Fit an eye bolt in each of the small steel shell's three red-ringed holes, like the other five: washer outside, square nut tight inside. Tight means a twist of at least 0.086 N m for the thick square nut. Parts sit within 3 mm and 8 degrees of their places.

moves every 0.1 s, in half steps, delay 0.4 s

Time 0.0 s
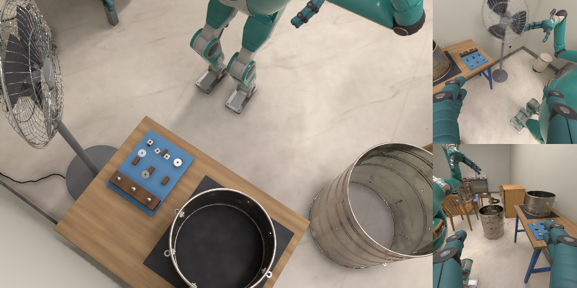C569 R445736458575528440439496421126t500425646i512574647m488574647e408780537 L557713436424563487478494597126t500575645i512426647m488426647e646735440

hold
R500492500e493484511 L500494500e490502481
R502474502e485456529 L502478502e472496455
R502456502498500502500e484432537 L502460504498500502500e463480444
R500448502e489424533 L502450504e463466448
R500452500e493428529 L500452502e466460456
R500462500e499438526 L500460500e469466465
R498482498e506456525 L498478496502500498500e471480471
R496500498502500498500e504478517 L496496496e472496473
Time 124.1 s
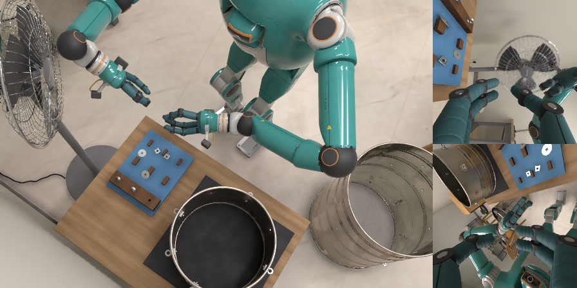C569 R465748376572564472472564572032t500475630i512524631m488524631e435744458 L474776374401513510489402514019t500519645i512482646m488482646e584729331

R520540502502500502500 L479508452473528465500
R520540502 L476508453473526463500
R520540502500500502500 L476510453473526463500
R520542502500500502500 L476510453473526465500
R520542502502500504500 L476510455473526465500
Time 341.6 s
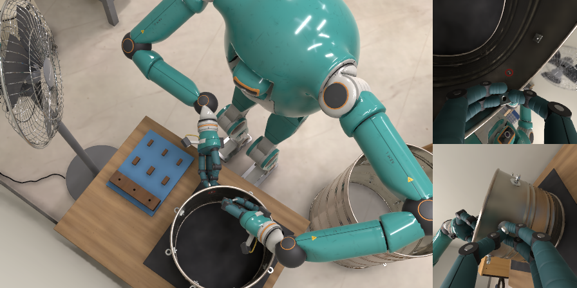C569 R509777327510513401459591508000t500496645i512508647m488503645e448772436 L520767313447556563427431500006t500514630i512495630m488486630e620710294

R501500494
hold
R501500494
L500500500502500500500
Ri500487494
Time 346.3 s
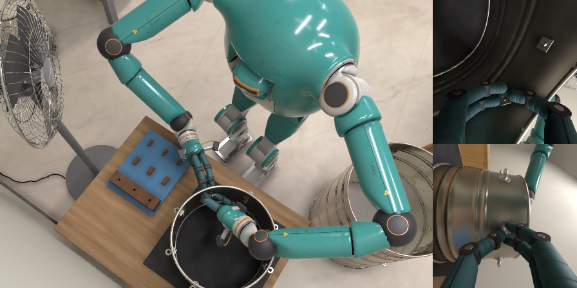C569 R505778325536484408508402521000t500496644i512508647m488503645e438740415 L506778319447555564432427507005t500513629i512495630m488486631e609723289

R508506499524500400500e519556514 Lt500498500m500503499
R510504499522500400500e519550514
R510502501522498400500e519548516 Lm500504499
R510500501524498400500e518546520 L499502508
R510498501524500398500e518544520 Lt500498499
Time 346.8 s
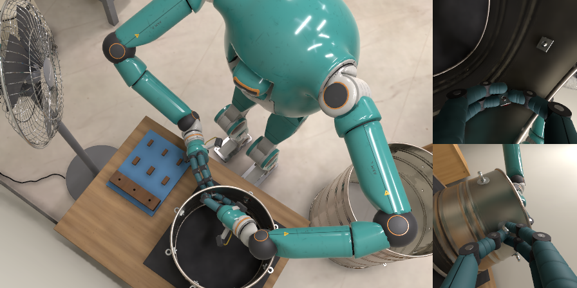C569 R506779326525479405455411507000t500496644i512508647m488503645e440748418 L506778319446555564432427506005t500513629i512495630m488486630e609723289

R510496501524500398500e518540520
R510496501522500400500e516536520
R508494501522500400500e514532521
R508492501522500400500e512528521
R506490501522500402500
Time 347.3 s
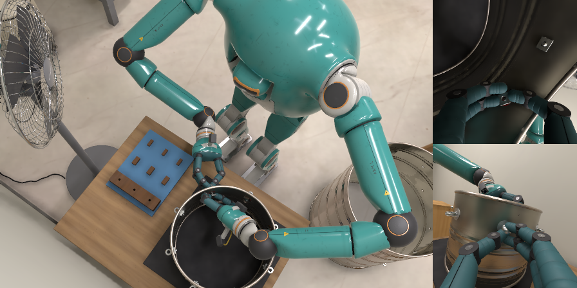C569 R508779326508485401402482495000t500497644i512508647m488503645e444761423 L506778319446555564432427506005t500513629i512495630m488486630e609723289

R504490500522498402500 L499500510
R500488500522498400500
R500488500521500408500e502512520
R500492500514500443500
R500496500504500480500
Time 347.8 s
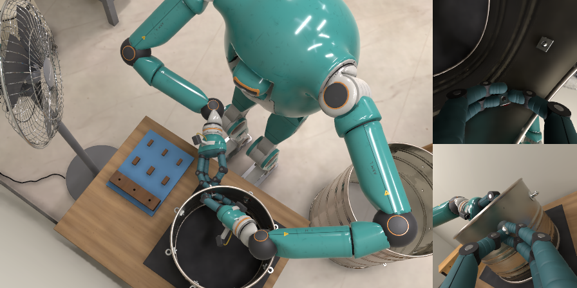C569 R509778326502503400426568501000t500497644i512508647m488503645e448769428 L506778319446555564432427506005t500513629i512495630m488486630e609723289

hold
hold
L499500506
R500500500497500508500 L500500502
R500504498490500541500 L500500498
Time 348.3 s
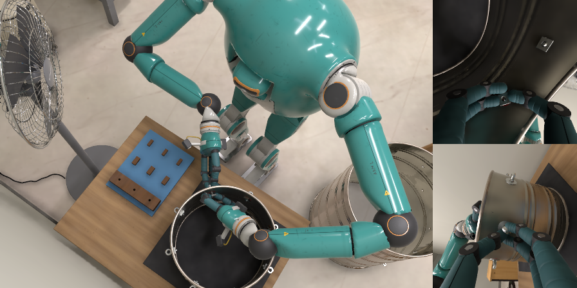C569 R510776326507513401471595511000t500497644i512508647m488503645e449772433 L506778319446555564432427506005t500513629i512495630m488486630e609723289

R500508498482500577500 L501500494
R500508498479500594500 Lt500499500
R498510498476500598500e493478473
R496510498477502596500e491474471
R494508497478502598500
R494506497478500598500
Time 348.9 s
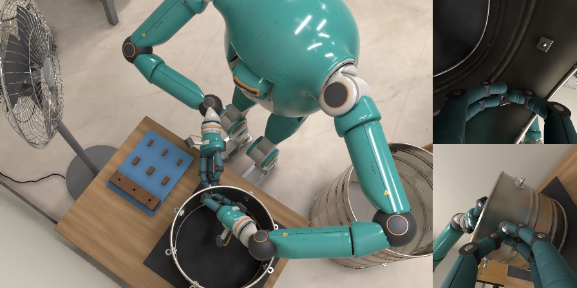C569 R509777326503506400437578503000t500496644i512508647m488503645e448770430 L506778319447555564432427507005t500513629i512495630m488486631e608723289

R492506495476500598500e486466477
R490504495476502598500e486462475
R490502495478502598500e484460476
R488500495478502598500e482456478
R490498495479500596500e482452480
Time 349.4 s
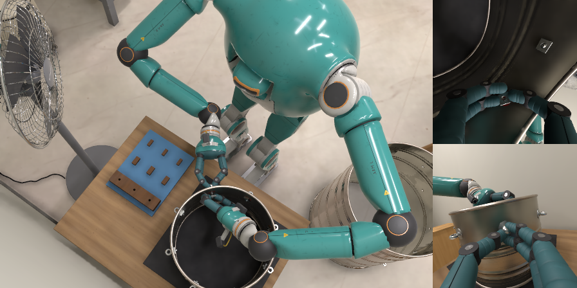C569 R509778326505489401400507494000t500496644i512508647m488503645e446764425 L506778319447555564432427507005t500513630i512495630m488486631e608723289

R490496495477500596500e484448480
R490494495476500598500e484444480
R492492495478500598500e484442482
R494492495479502590500e487444485 L500502502
R496494496486500557500 L500500502
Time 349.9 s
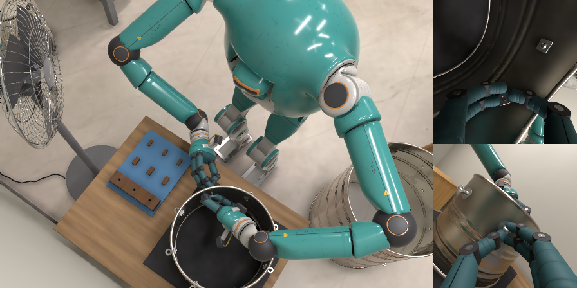C569 R507779326522479405441419504000t500496644i512508647m488503645e441750418 L506778319447555564432427507005t500513630i512495630m488486631e609723289

R498498496496500520500
hold
R500498498
hold
Rt500508496i500488495m500496498
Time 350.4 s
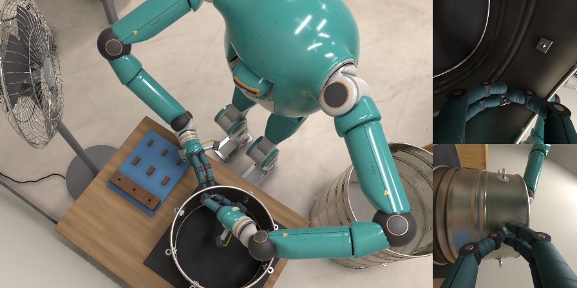C569 R505778325536484408508402520000t500496644i512508647m488503645e438740415 L506778319447555564432427507005t500513630i512495630m488486631e608723289

Rt500509496
Rt500510495i500487495m500494498
hold
Ri500487494m500494497
hold
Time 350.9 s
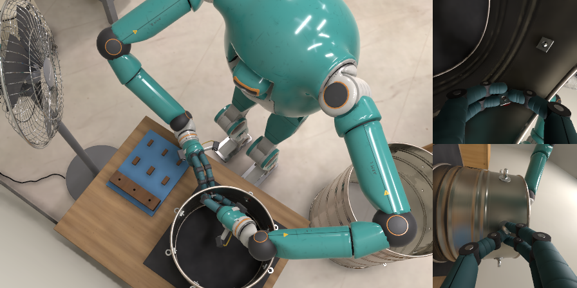C569 R505777325536484408508402520000t500496644i512508647m488503645e438740415 L506778319447555564432427507005t500513630i512495630m488486631e609723289

L500500502
L500500504
L500500504
L499500506
L499500508
hold
L499500508
Lt500498499m500504498
hold
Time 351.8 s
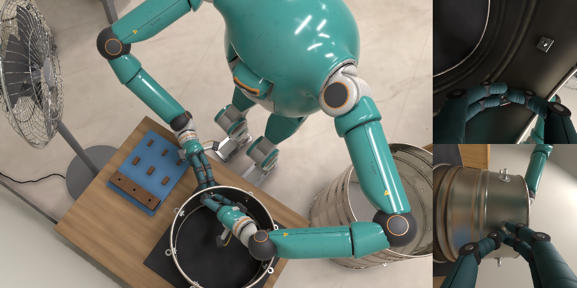C569 R505777325536484408508402520000t500496644i512508647m488502645e438740415 L506778319446555564432427506005t500513630i512495630m488486631e609723289

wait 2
R502504498508500461500
R506506501518500419500e513552511
R508508501524500402500
R508506501524498400500t500511495e517554516
R510504501522500402500e519550516
R512502503522500402500e519548516
R510500503524500402500t500510495e516546518
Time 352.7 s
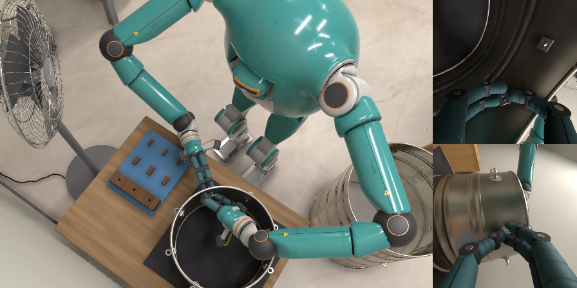C569 R506778325531480407480403514000t500496644i512508647m488503645e439745416 L506778319446555564432427506005t500513629i512495630m488486631e609723289

R510498501524498402500e514542519 Le496494498
R510496501522498402500e516538522 L499500510
R510496503521500404500e516534522
R508494503521500404500e514530521
R506492501522500402500e512528521
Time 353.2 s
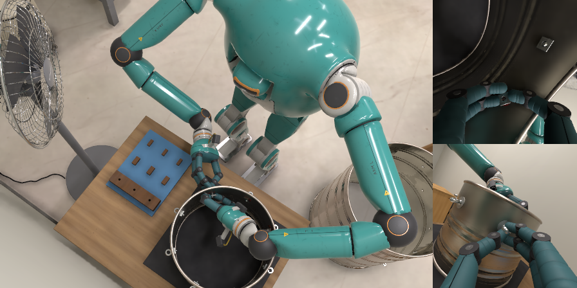C569 R507779326512482402410457497000t500497644i512508647m488503645e444758421 L506778319446555564432427506005t500513629i512495630m488486631e609723289

R504490500524500402500e510524523
R504490500521498404500e508522523
R502490500521500404500e506518525
R500490500521500410500e504516522
R498492500513500445500
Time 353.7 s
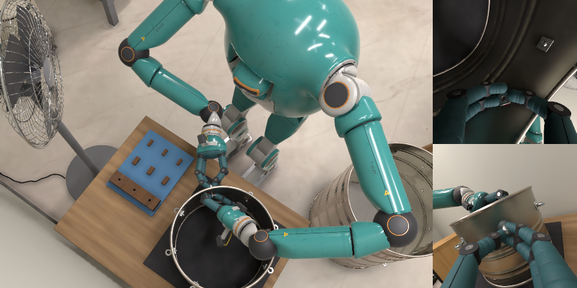C569 R509778326502499400416554498000t500497644i512508647m488503645e448768428 L506778319446555564432427506005t500513629i512495630m488486630e608722289

R498496500504500480500
hold
hold
L499500506
L500500504
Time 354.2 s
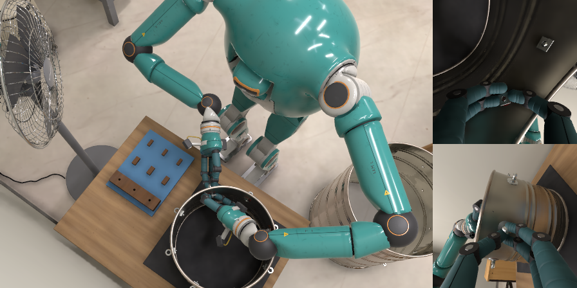C569 R510776326507514401470595511000t500497644i512508647m488503645e448772433 L506778319446555564432427506005t500513629i512495630m488486630e609722289

L500500500
L500500498
L500500496
L501500494t500499500
hold
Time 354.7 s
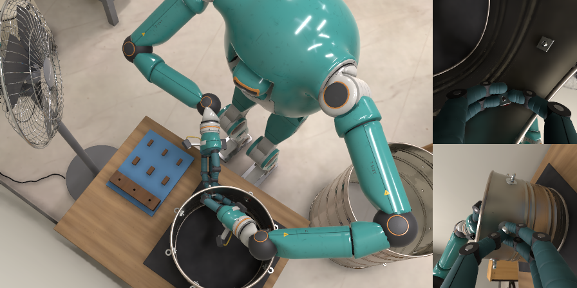C569 R509776326507513401471595511000t500497644i512508647m488503645e448772433 L506778319446555564432427506005t500513629i512495630m488486630e608722289

hold
hold
hold
hold
R502504500490500543500
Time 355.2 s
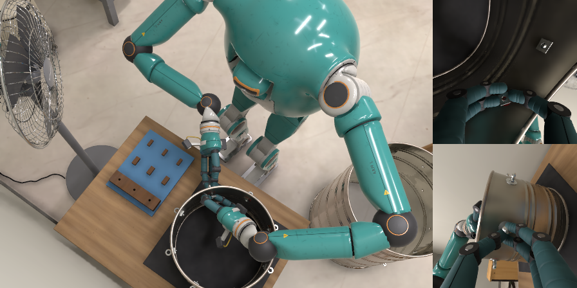C569 R509776326507513401471595511000t500497644i512508647m488503645e448772433 L506778318447555564432427507005t500513630i512495630m488486630e608722289

R502508500479500588500
R500510500476500604500e493480471
R498510500476500606500e491476471
R496510498476500606500e491472473
R494508497476502606500e491470473
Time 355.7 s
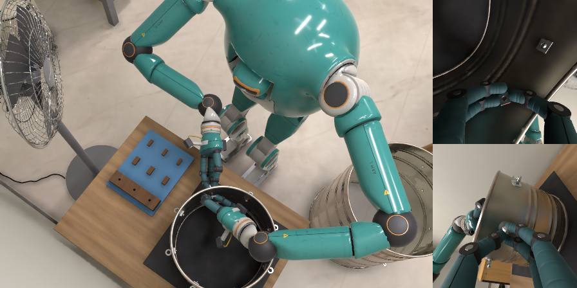C569 R510777326504507400443582504000t500497644i512508647m488503645e448770431 L506778318447555564432427507006t500514630i512495630m488486630e608722289

R492508497476502604500e488466475
R490506497476500606500e484462476
R488502497476500606500e482458476
R490500495476500604500e482456476
R490498495476500604500e484450478
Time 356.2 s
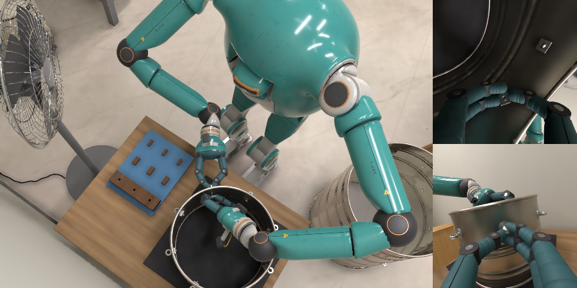C569 R509778326505489401400506495000t500497644i512508647m488503645e446765425 L506778318447555564432427507006t500514630i512495630m488486630e608722289

R490496495476500604500e484444480
R492494495476500606500e484440480 L500500502
R492492497476502606500e484438480
R494490497476502604500e486434481 L500500504
R496490496479500596500e488438483
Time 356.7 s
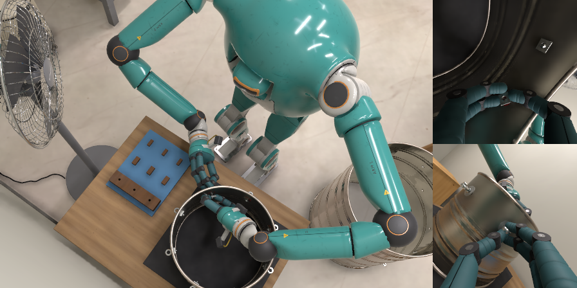C569 R506779326522479405441419504000t500497644i512508647m488503645e442753418 L506777318447555564432427507006t500514630i512495630m488486630e608722289

R498494498489500547500e495470491 L500500502
R500500498501500494500
R502502498507500475500t500509496i500488495m500496498
R502502498506500477500t500507497i500489496m500497499 L498500502
Rt500508496i500488495m500496498
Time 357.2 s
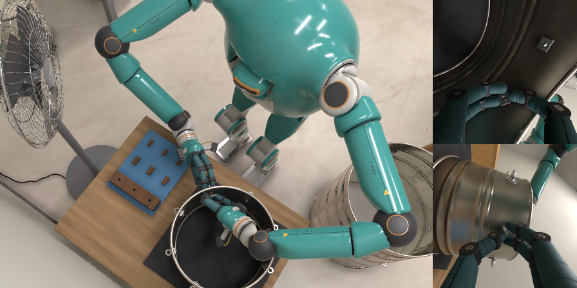C569 R505777325539487409527407524000t500497644i512508647m488503645e438736414 L506778319447555564432427507006t500514630i512495630m488486630e608722289

Rt500510495i500487495m500495498
Ri500486494m500494497
R500500498500500498500 Lt500498498m500503499
hold
hold
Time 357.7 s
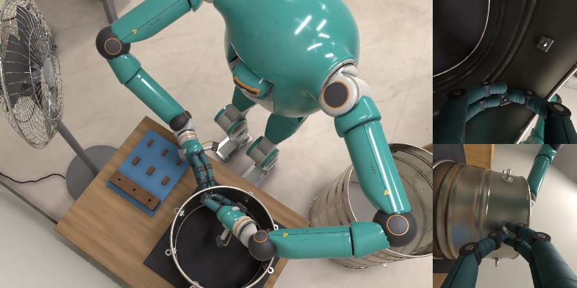C569 R505777325537485408514403521000t500497644i512508647m488503645e438738414 L506778319447555564432427506005t500513630i512495630m488486630e608722289

L500500502t500499500
R502500498500500496500 L500500504
R502500498504500480500
R502502498510500463500
R502504498510500455500e508526503 Lt500498499
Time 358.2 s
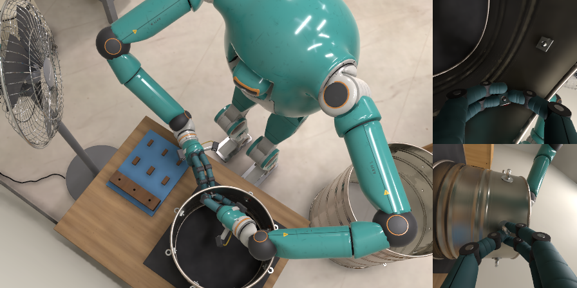C569 R505777325537485408513403521000t500497644i512508647m488503645e438739414 L506778319447555564432427506005t500513629i512495630m488486631e608722289

R504504498511500453500
R504504498511500453500
R504502500511500453500
R504502500511500453500e510524505
R504502498511498453500t500508496i500488495m500496498
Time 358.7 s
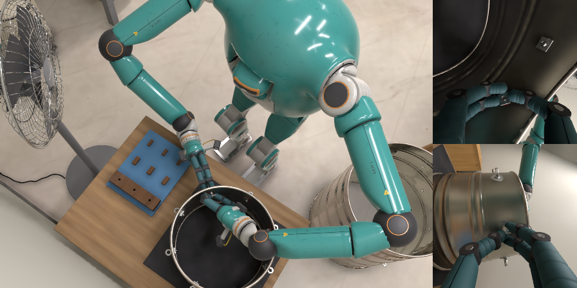C569 R505778325532481407488402516000t500497644i512508647m488503645e439743415 L506778319446555564432427506005t500513629i512495630m488486631e608722289

R506502499511498453500t500507497i500489496m500497499
R506502501511500453500t500508496i500488495m500496498
R506502501511500453500t500510495i500487494m500495498e508524505
R504500498511500453500i500486494
R504500500510500455500
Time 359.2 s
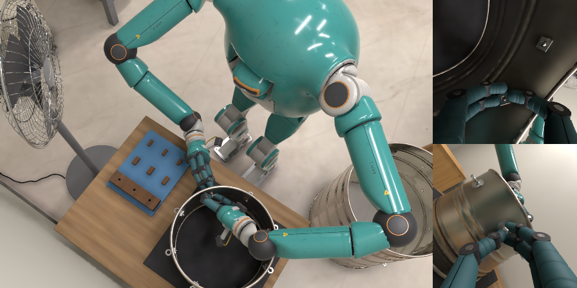C569 R506779325523479405444417505000t500497644i512508648m488503645e441751418 L506778319447555564432427506005t500513629i512495630m488486631e608722289

R506500501510500459500m500494497
R504500498507500473500
Rt500509496i500487495m500495498
Rt500510495i500486494m500494498
hold
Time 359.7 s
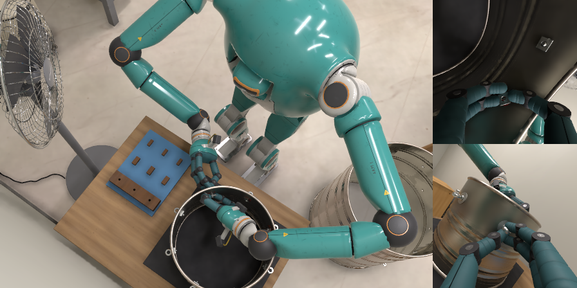C569 R507779326515480403417444499000t500497644i512508648m488503645e443756420 L506778319447555564432427506005t500513629i512495630m488486631e608722289

hold
L500500502
L500500500
L500500498
L500500496t500499500m500504498
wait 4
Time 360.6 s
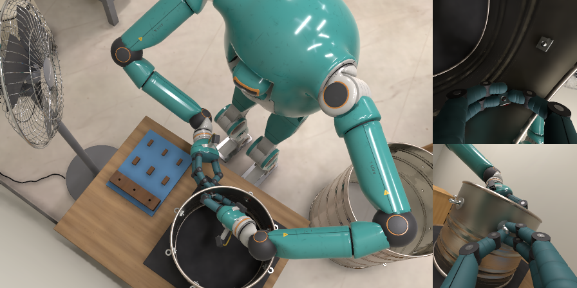C569 R507779326513481403413451498000t500497644i512508648m488502645e443758421 L506778319447555564432427507005t500513629i512495630m488486631e608722289

hold
L502500498
L502500496
hold
L500500496
hold
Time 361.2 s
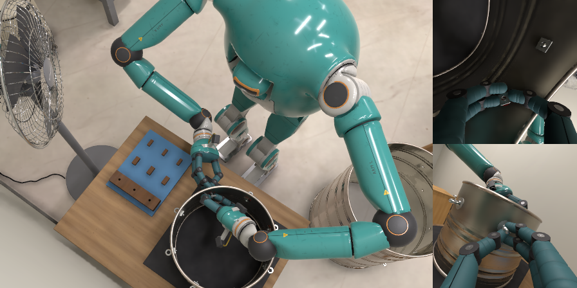C569 R507779326513481403413451498000t500497644i512508648m488502645e443758421 L506778319447555564432427507005t500513630i512495630m488486631e608722289

hold
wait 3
R498498496490500539500e493476487 L500500502496504504500
R494496495482500581500 L500500502493506507500
R491496493479500596500 L500500500495504506500
R491494493477500596500m500495497e484446478
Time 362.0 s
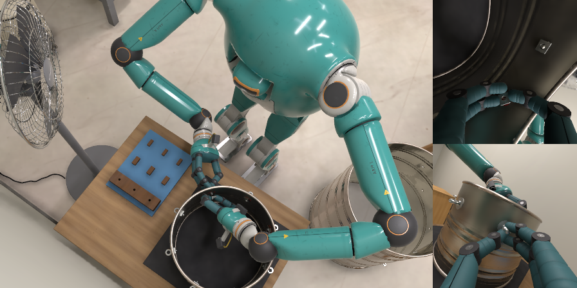C569 R507779326513481403413451498000t500497644i512508648m488502645e443758421 L506777318447555564432427507005t500513630i512495630m488486631e608722289

R491492493476500598500e484438476
R493490493476500598500e486438479
R495490493476500598500e490436481 L500500502
R499490494479500588500e492440483 L498500504
R498492496490500545500
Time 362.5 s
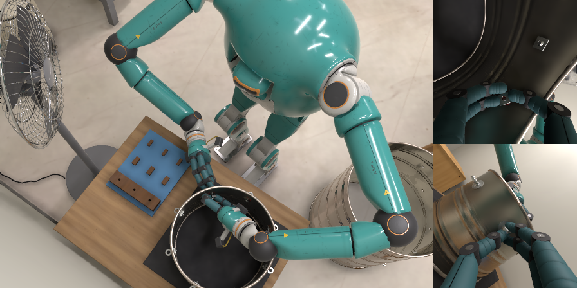C569 R506778325528480406467406510000t500497644i512508648m488502645e439745416 L506778318447555564435425511005t500513630i512495630m488486631e609723289

R500498496500500498500 L500502502
R500500496504500480500
R500500496502500482500 L500500502
R500500496501500488500 L500500502500502500500
hold
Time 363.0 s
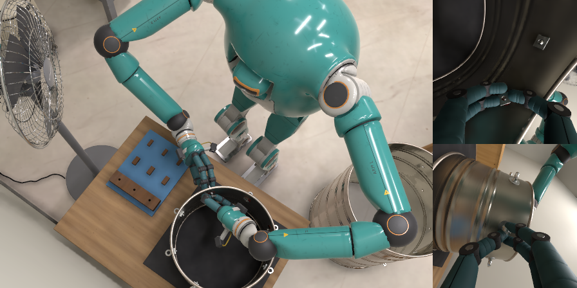C569 R505777325539488409528407524000t500496644i512508648m488502645e437735413 L506778319447555564435425511005t500513630i512495630m488486631e608723289

hold
hold
hold
R502502498507500473500
R504504498513500445500e510534505
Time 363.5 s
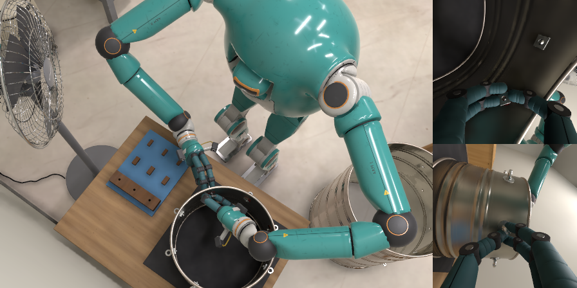C569 R505777325538485409517404522000t500497644i512508648m488502645e438738414 L506777319447555564435425511005t500513629i512495630m488486631e608723289

R504506498515500433500 L498502504
R504504498515500433500
R504504498517500433500e511538509
R506504499517500431500
R506504499517500431500
R508502499515498431500e513534509
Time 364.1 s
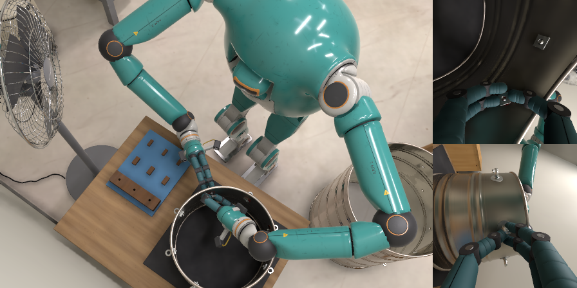C569 R506778325531480407480403514000t500497644i512508648m488502645e439746416 L506777319447555564435424511005t500513629i512495630m488486631e608723289

R508502501515498431500e511530507
R508500501517500433500e511530509
R508498501517500433500e513530513 L499500506
R508498501515500431500e513528513
R508496501515500431500e513526513
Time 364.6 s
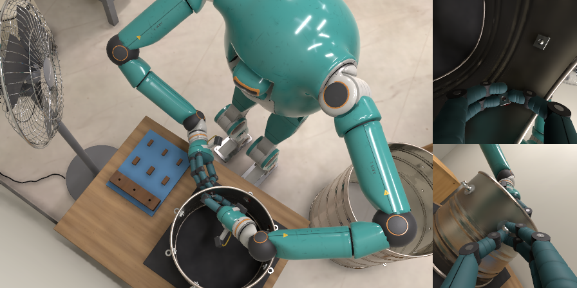C569 R506779325519479404430428502000t500497644i512508648m488502645e442754419 L506778319447555564435424511005t500513629i512495630m488486631e608723289

R506496501515500433500e511526513
R506494501515500433500
R506494501515500433500 L497500506
R506494501515498433500e507518515
R504494500515498433500
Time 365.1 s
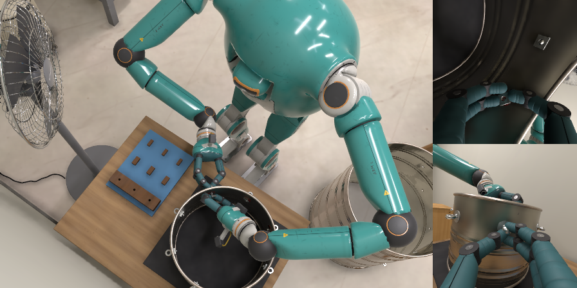C569 R508779326507486401401490495000t500497644i512508648m488502645e445762423 L506778319447555564435424511005t500513629i512495630m488486631e608723289

R502492500517500433500
R502492500517500433500e505514515
R500492500515500433500e505512515
R500492500515500433500e504512517
R500492500515500433500e502512516
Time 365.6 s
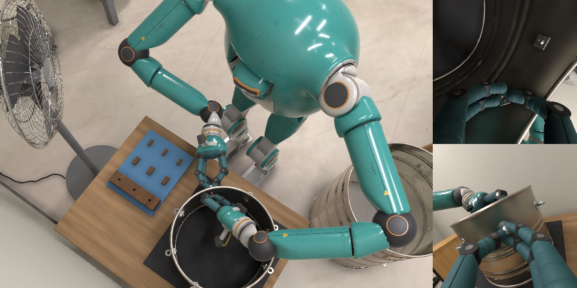C569 R509778326503497400411545496000t500497644i512508648m488502645e447767427 L506778319447555564435424511005t500513629i512495630m488486631e608723289

R498492500514500437500i500486493e502510516
R498494500508500461500e501506510
hold
R500500500
hold
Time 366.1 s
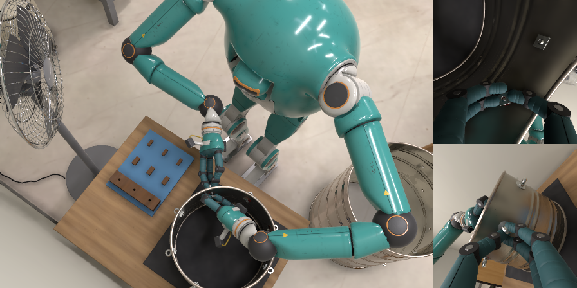C569 R510776326505511401455589507000t500497644i512508648m488502645e448770431 L506778319447555564435424511005t500513629i512495630m488486631e608723289

R500500500500500500500
hold
hold
L500502504
L500502502
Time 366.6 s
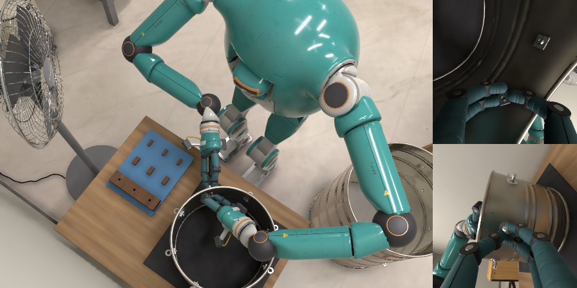C569 R509776326507513401471595511000t500497644i512508648m488503645e448771432 L506777319447555564435424511005t500513629i512495630m488486631e608723289

L500500500
L500500498m500505497
L500500496
L500500496m500504498
hold
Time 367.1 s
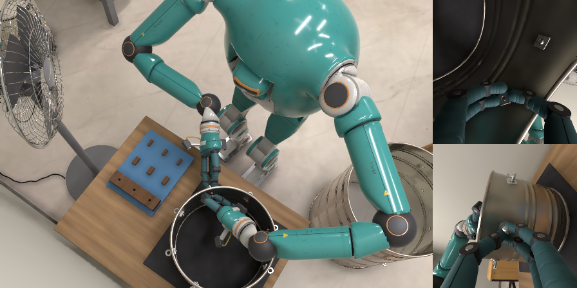C569 R509776326507513401471595511000t500497644i512508648m488503645e448771432 L506778319447555564435424511005t500513629i512495630m488486631e608723289

hold
hold
hold
hold
L500500502
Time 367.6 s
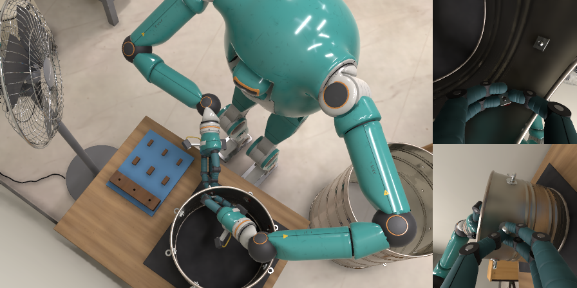C569 R509776326507513401471595511000t500497644i512508648m488503645e448771432 L506778318447555564435425511005t500514630i512495630m488486630e608723289

R500500502 L500500504
R500500504 L499500506
R499500506 L498500504
R499500506 L497500506
R497500506
R497500506
R499498506
R500498504
Lm500504499
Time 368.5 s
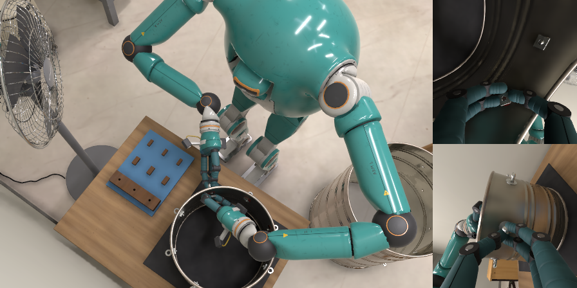C569 R509776327507513401471595511000t500497644i512508648m488503645e448771433 L506778319447555564435425511005t500513629i512495630m488486630e608723289

R500500502
hold
hold
hold
hold
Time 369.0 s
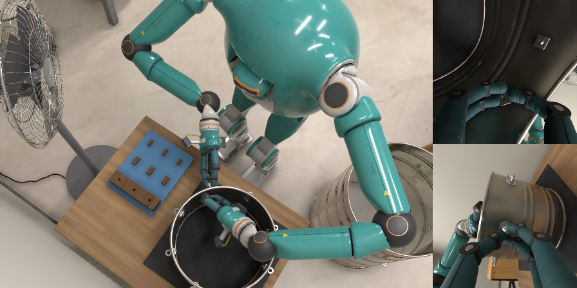C569 R509776328507513401471595511000t500497644i512508648m488503645e448771434 L506778319447555564435424511005t500513629i512495630m488486631e608723289

R500500496 L500502502502500502500
R501500492 L500502498503498506500
R503500490 L502502496505498509500
R503500492497500508500 L503500494507496511500
R503504494490500545500 L500500496509496511500
R500508498480500584500 L500500498509496511500
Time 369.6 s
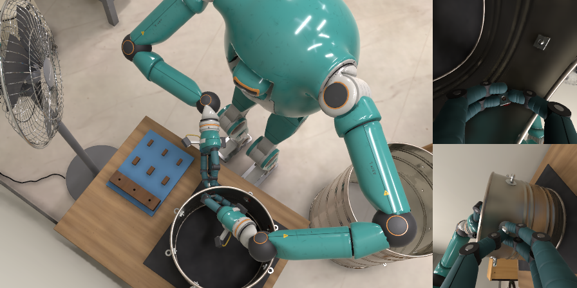C569 R509776327507513401471595511000t500497644i512508648m488503645e448771433 L506778319445553565437423509005t500513630i512495630m488486631e609724289

R498510498476500604500e493478471
R498510498476502606500e491472467
R496508498476502606500e491470471
R494508497475500608500e489470473
R492506497475500608500e486466475
